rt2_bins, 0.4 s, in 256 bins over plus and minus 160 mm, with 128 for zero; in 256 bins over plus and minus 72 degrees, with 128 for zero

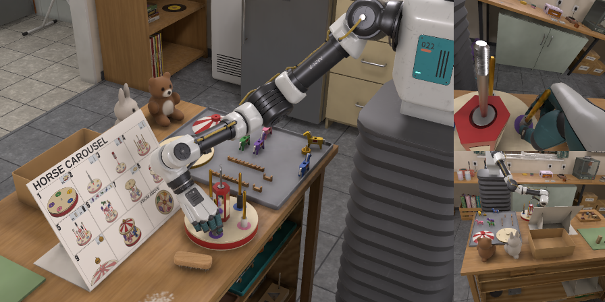R 381 -407 854, -27 14 -95, 42 91 1, 5, tips 15 33 124, 15 61 125, 7 45 63, -10 43 56, -22 42 51. Base. Camera 1393 254 1860, -72 -44 -54, -52 85 0

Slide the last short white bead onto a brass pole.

0 128 127 128 128 128 128 255 128 128 128 128 128 128 128 128 128 128 128 128 128 128 128 128 128 128
